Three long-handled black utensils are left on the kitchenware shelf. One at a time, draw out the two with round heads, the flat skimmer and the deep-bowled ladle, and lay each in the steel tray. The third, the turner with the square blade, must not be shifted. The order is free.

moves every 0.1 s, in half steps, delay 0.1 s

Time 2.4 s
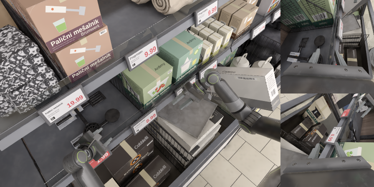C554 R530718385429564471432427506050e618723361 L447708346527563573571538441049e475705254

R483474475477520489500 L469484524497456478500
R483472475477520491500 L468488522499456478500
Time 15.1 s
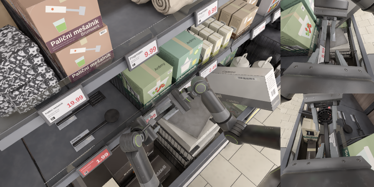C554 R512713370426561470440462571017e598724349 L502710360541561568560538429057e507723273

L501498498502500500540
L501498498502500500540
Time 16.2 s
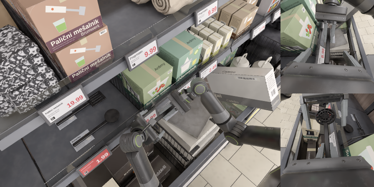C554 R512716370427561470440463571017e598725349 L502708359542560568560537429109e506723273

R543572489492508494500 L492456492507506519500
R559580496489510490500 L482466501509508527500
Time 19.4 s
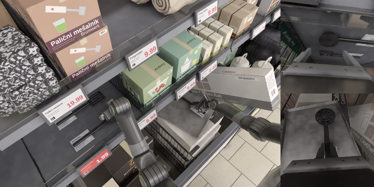C554 R571803439451573547569500573017e629730354 L448718381464583543424501435109e500697295

L499500496500500500500
hold
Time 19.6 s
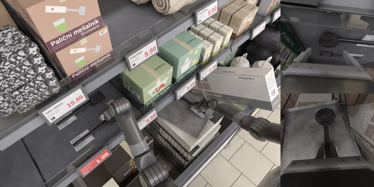C554 R571803439451573547569500573017e629730354 L448718381464583543424501435109e500697295

L501498496
hold
R499494494
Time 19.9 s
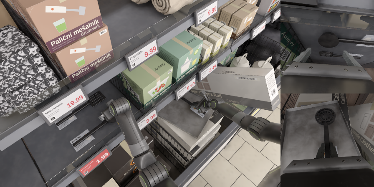C554 R571804439451573547569500573017e629729354 L448718381464583543424500435109e500697295

R498492492 L500498494
R498492490
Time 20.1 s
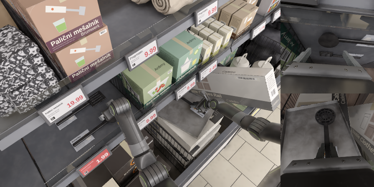C554 R571803439451573547569500573017e629730354 L448718381464583543424500435109e500697295

hold
hold
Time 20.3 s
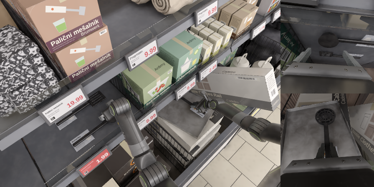C554 R571803438451573547569500573017e629730354 L448718381464583543424501435109e500697295

hold
R497506497
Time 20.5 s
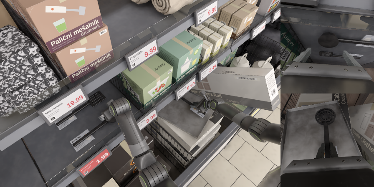C554 R571803438451573547569500573017e629730354 L448718381464583543424501435109e500697295

R497516497
R497516497
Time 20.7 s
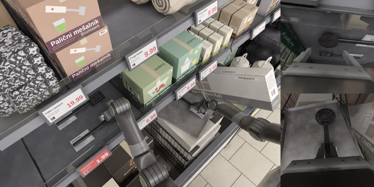C554 R570805438451573547569500573017e628730354 L448718381464583543424501435109e500697295

R499514496
R501510496
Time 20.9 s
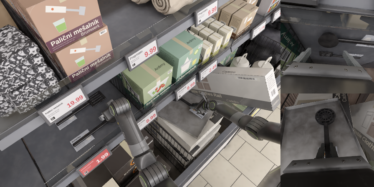C554 R570807438451573547569500573017e626729355 L448718381464583543424501435109e500697295

R501506496
hold
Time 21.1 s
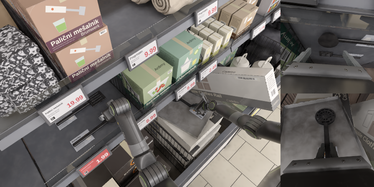C554 R570809438451573547569500573017e624728356 L448718381464583543424501435109e500697295

R500496494 L501498496
hold
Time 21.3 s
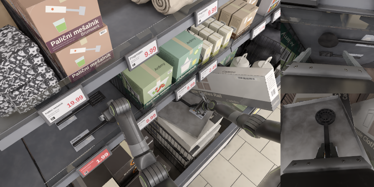C554 R570809438451574546569500573017e623727358 L448718381464583543424501435109e500697295

hold
R500494494500500502533 L501512496
L499526496
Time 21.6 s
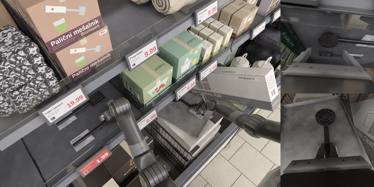C554 R570809438451574546569500573017e623727358 L448718381464583543424501435109e500697295

R500494494502500501500 L499532496500502500500
L500528498
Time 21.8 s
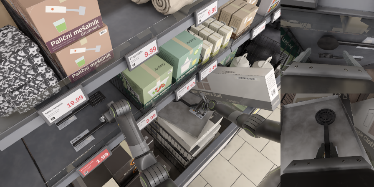C554 R570809438451574546569500573020e623727358 L448722381464583543424500435109e500698295

L501526498
L501522496
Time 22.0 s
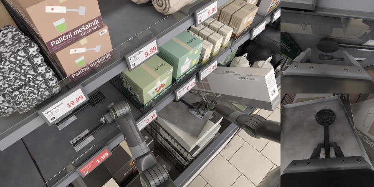C554 R570809438451573547569500573048e623727357 L448726381464583543424500435109e501699294

L501516496498502500500
L501512496
